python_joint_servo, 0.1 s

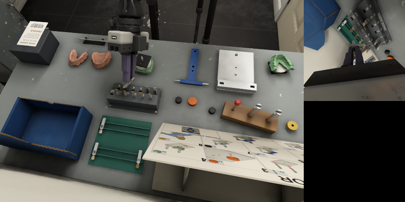R joints -35 109 96 130 126 73 19, 715 -213 127, 69 -14 -71, -55 54 -64, 8. Torso joints 647. Base. Camera 1018 -112 609, -42 -7 -90, 2 100 -9
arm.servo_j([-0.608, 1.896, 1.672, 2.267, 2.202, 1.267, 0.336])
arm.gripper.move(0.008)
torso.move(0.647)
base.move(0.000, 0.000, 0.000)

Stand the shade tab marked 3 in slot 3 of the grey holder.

arm.servo_j([-0.616, 1.885, 1.678, 2.298, 2.220, 1.284, 0.502])
arm.gripper.move(0.000)
